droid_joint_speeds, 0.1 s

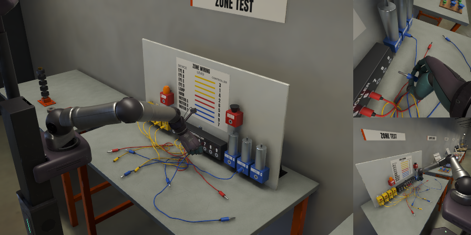R joints 60 73 62 90 76 -59 -42, 613 -243 106, 39 24 -89, -1 -97 -26, 3, tips 17 33 107, 18 57 109, 7 45 63, -10 44 56, -22 42 51. Torso joints 800. Base. Camera -447 -1404 1077, 56 69 -45, 77 -64 -2

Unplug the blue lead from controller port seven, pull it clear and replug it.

[-0.28, 0.24, -0.05, -0.32, 0.02, 0.04, -0.09, 1.00, 0.000, 0.000, 0.000, 0.000, 0.000, 0.000, 0.000, 0.000, 0.000, 0.000, 0.000, 0.000, 0.000, 0.000, 0.000, 0.000, 0.000, 0.000, 0.00]
